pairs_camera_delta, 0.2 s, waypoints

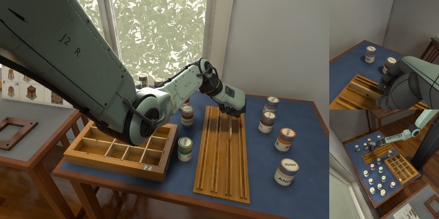R 254 3 843, 11 53 84, 97 13 -20, 14, tips 19 39 149, 31 72 150, 8 72 150, -14 48 80. Base. Camera 622, -3 -79 -61

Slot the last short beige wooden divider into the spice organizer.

position x=+19 y=+5 z=+11 rotation rx=+0.3 ry=+0.2 rz=-0.1 grip=-1 thumb thumb_x=+0 thumb_y=+1 thumb_z=+0 index index_x=+0 index_y=+0 index_z=+0 middle middle_x=+0 middle_y=-1 middle_z=+0 ring ring_x=+0 ring_y=+0 ring_z=+0 | base forward=+0 left=+0 turn_left=+0.0
